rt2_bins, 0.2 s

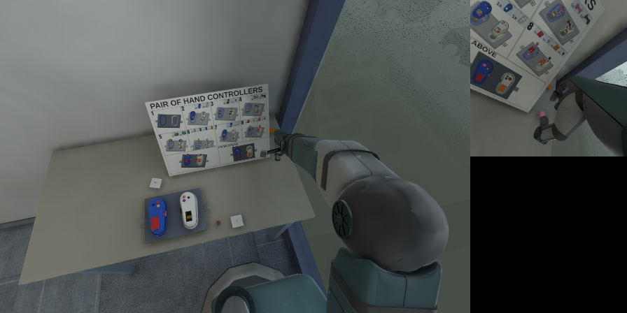R 202 615 77, -1 1 -100, 27 96 1, 24, tips 17 20 106, 16 75 108, 6 44 75. Base. Head 77 60. Camera -46 238 764, 11 48 -87, 98 -22 0

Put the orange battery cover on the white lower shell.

0 141 158 133 128 129 125 191 128 128 128 128 128 128 128 128 128 128 128 128 128 128
